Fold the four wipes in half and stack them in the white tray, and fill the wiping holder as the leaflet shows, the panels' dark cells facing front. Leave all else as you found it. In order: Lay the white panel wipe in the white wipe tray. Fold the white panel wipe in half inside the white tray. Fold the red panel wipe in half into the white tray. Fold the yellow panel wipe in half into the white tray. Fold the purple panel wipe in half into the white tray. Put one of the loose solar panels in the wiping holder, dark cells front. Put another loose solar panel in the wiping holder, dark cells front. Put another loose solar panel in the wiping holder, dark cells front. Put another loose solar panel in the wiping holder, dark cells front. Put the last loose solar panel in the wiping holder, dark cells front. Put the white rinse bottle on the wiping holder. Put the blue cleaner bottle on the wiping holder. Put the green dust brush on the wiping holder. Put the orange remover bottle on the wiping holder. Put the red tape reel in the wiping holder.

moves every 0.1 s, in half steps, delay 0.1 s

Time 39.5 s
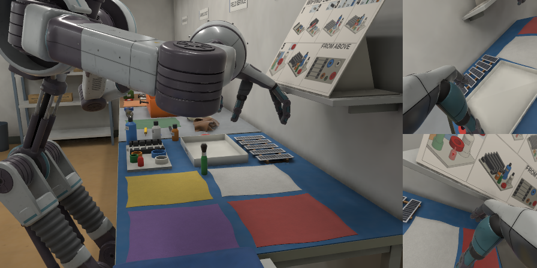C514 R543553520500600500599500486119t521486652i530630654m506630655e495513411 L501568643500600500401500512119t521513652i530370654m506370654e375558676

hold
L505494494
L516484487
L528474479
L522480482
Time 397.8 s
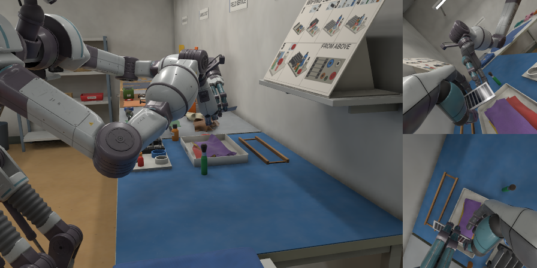C514 R508563602505544590520588456028t521534653i530582655m506582655e444565480 L519565616522588457495545589048t522477653i529409655m506408654e410530712

R500506516
R500506516
R501506514
R500506513
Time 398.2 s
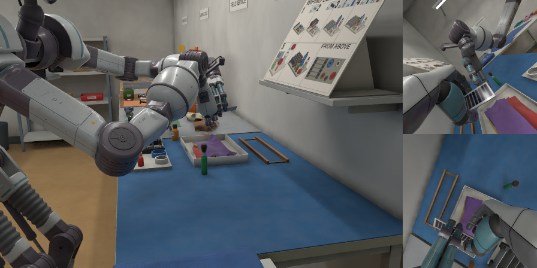C514 R508564605506544589519587455028t521534653i530582655m506582655e445565483 L519565616522588457495545589048t522477653i529409655m506408654e410530712

R500506510
R501504508
hold
hold
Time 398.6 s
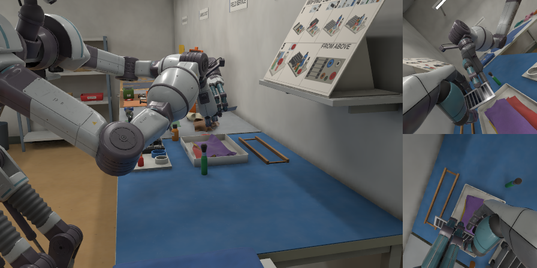C514 R508565608506544589519587455028t521534653i530582655m506582655e445566485 L519565616522588457495545589048t522477653i529409655m506408654e410530712

hold
Rt500504500i500496500m500496500
Rt500505500i500495500m500495500
Rt500505500i500495500m500495500
Rt500504500i500495500m500494500
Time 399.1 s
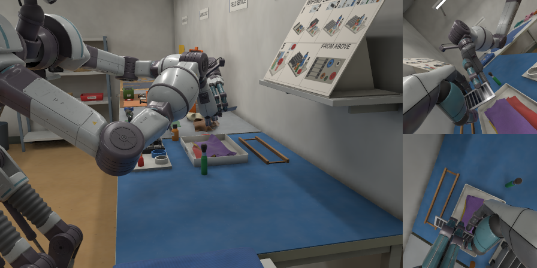C514 R508565608506544589519587455019t521538653i530578655m506577655e445566485 L519565616522587457495545589048t522477653i529409655m506408654e410530712

Rt500504500i500495500m500495500
Rt500504500i500494500m500494500
Rt500504500i500494500m500494500
Rt500504500i500494500m500494500
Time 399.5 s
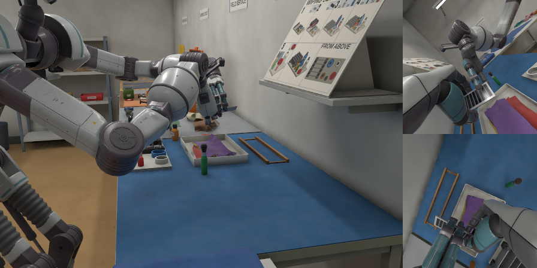C514 R508565608506544589519587455008t522543653i530572655m506571655e445566485 L519565616522588457495545589048t522477653i529409655m506408654e410530712

Rt500504500i500494500m500494500
Rt500504500
Rt500501499i500498499m500499499
Rt501508497i500495497m500498498
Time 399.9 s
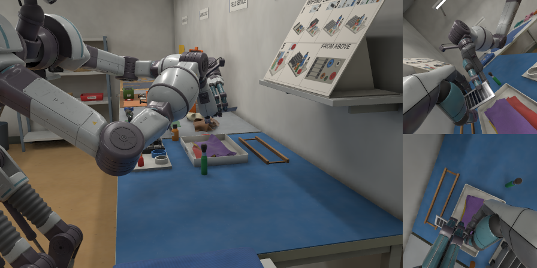C514 R508565607506544589519587455000t522545654i530566655m506566655e445566485 L519565616522588457495545589048t521477653i529409655m506408654e410530712

Rt501514495i499491496m500496497
Rt502518494i499489495m500495497
hold
Rt502516495i500489496 Lt500497500i500502500m500501500
Rm501495498 Lt499500500i500501500m500501500
Lt500501500i500499500m500499500
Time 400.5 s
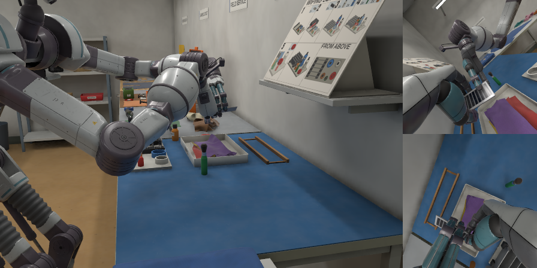C514 R508565608506544589519587455000t522547653i530566654m505565654e445566485 L519565616522588457495545589049t521477654i529408655m506408654e410530712

hold
Lt500501500i500499500m500498500
Lt500501500i500499500m500498500
Lt500505500i500495500m500495500
Lt500506500i500493500m500494500
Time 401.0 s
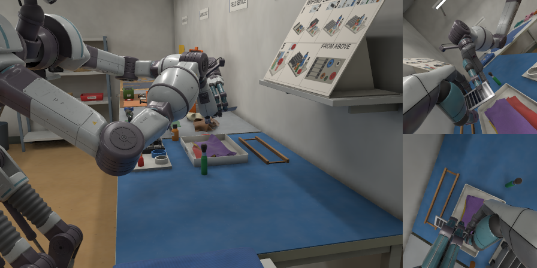C514 R508565608506544589519587455000t522547653i530566654m506566654e445566485 L519565616522588457495545589055t521480654i529406655m506404654e410530712

hold
hold
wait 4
L499492504
L498484509
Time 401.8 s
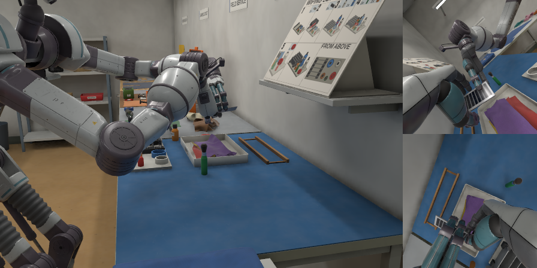C514 R508565607506544589519587455000t522547653i530566654m506566654e445566485 L519565616522588457495545589064t521484654i529400655m506400654e410529712

R500498497 L499474514
R498498496500498500500 L499468517
R491498495498496496500 L499468517
R483496499495492493500 L499474514502498501500
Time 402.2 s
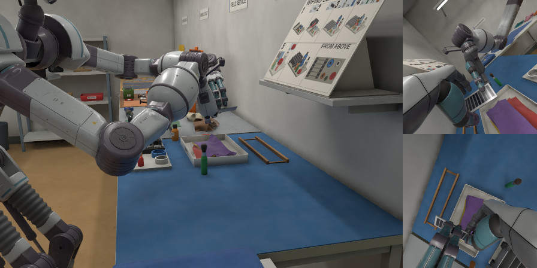C514 R508565607506544589519587456000t522547653i530566654m506566654e445566484 L519560619522587457495545589064t521484654i529400655m506400654e409527713

R470496502492486488500 L503484513503496503500
R463496504487482484500e510482485 L504488511503494503500
R461496504485480483500 L502492510503494503500e499482504
R459494503487478484500 L502490510503494503500
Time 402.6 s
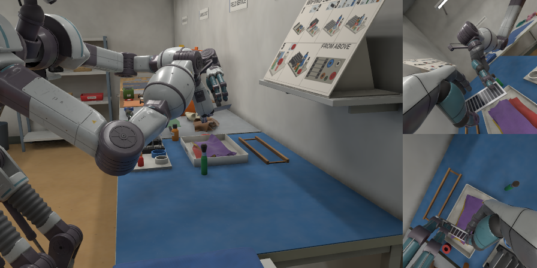C514 R502565607502549587530583453000t522547653i530566654m506566654e446564482 L519556621522588459492544590064t521484654i529400655m506400654e408525714

R459496503487480484500 L504488511503494503500
R459496503487480484500 L504490511505496504500
R461494504487480484500 L504490511505496504500
R461496504487480484500 L502492510502494504500
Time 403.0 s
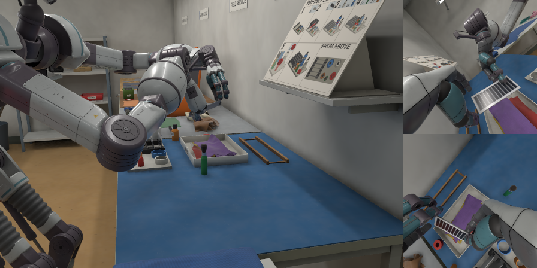C514 R492564608495559581549572451000t522547653i530566654m506566654e448559480 L520553624521590462488541591064t521484654i529400655m506400654e408521714

R459496506487480484500 L502492510502494504500
R458496504487478484500e512474494 L504490511503494503500
R458494504487478484500 L504490511503494503500
R459494503487480484500 L502490510503494503500
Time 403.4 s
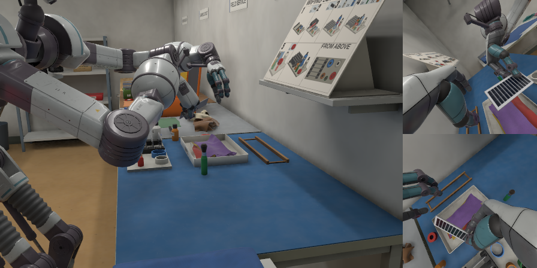C514 R485563608491566574563562452000t522547653i530566654m506566654e450556479 L521552626520591465483539591064t521484654i529400655m506400654e407520715

R458496504487480484500 L502490510505494504500
R459496506487480484500 L504490511505494504500
R459496506485480483500 L504490511503494503500
R458496504485480483500e515470504 L504492511503494503500
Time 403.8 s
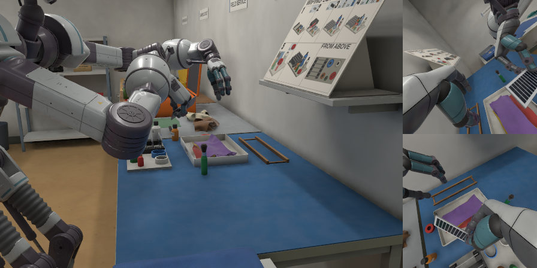C514 R476562609490574566576549457000t522547653i530566654m506566654e452551479 L521550628519593468478536591064t521484654i529400655m506400654e407519715

R458498504487480484500e515470504 L504492508505494504500
R458504504486480486500e512476504 L502494504505492504500
R458510504487478484500e509480508 L501500498505492504500
R458514504487480484500e509480508 L503502497506490505500
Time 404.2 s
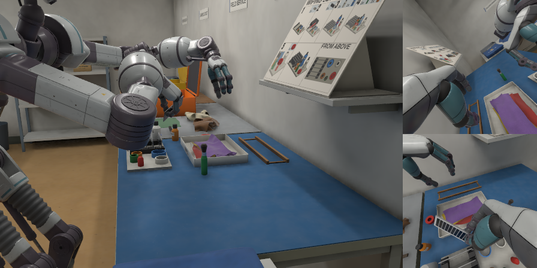C514 R466563609490583555588533466000t522547653i530566654m506566654e455545481 L522548630518594472472532590064t521484654i529400655m506400654e406517716

R456518503487480484500 L502504494505490507500
R458516504487480484500 L504500495506490505500
R458518504487480484500 L504502495506490505500
R457516506487480484500 L502502494506490505500
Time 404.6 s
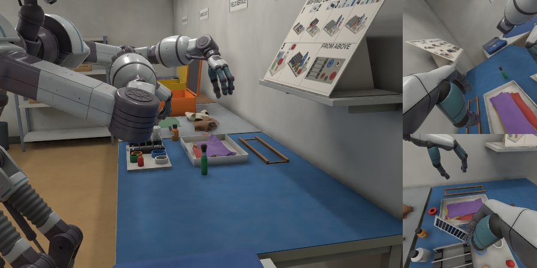C514 R458566610493588547595521476000t522547653i530566654m506566654e457542482 L522549630516596477465528589064t521484654i529400655m506400654e407517715

R457516506487480484500e511476519 L501504496506488505500
R455518505487480484500e512474520 L501504496506488505500
R456518503487480484500 L503502497505490507500
R458518504487480484500 L504502495505490507500
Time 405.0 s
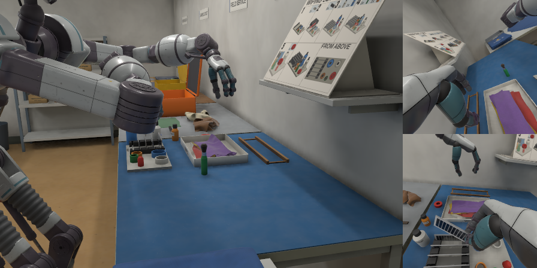C514 R448571611499593536599505490000t522547653i530566654m506566654e459537488 L523550629514598483456521587064t521484654i529400655m506400654e409517715

R458518504487480484500 L504502495506490505500
R456518503487480484500 L502504494508490506500
R455518505487480484500e502496532 L502502494508490506500
R458518504485480483500e496520533 L502502494506490505500
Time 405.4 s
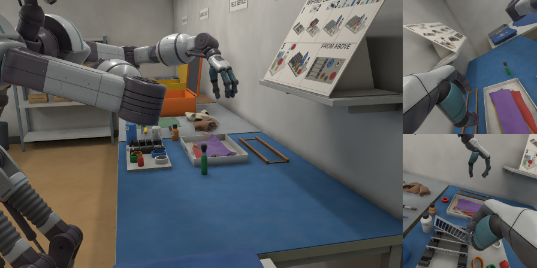C514 R439575611506596527600493505000t522547653i530566654m506566654e460534494 L523550628510599488448515584064t521484654i529400655m506400654e411518714

R455518505487480484500e490536531 L501504496506490505500
R458518504486480486500e488538531 L503504497506490505500
R466518504489484488500e488530524 L504500495506490505500
R475522503492488491500e490528515 L502504494505490507500
